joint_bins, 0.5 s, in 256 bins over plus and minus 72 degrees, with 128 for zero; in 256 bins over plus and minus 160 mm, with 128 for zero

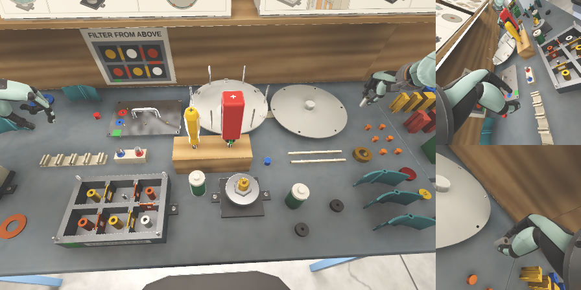R joints 58 76 -54 70 98 -52 20, 613 -478 915, 2 -1 -100, 100 3 2, 5, tips 12 26 104, 13 51 105, 6 37 54. L joints 36 85 -15 102 138 -85 -15, 459 344 1018, 0 0 -100, -45 89 0, 13, tips 13 -22 104, 13 -58 105, 6 -36 62. Torso joints 233. Base. Head -3 46. Camera 144 -4 1348, 59 -3 -81, -5 -100 1

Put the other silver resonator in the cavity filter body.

132 152 130 177 125 119 159 0 128 128 128 128 128 128 128 128 128 128 128 128 128 128 128 128 40 128 128 128 128 128 128 128 128 128 128 128 128 128 128 128
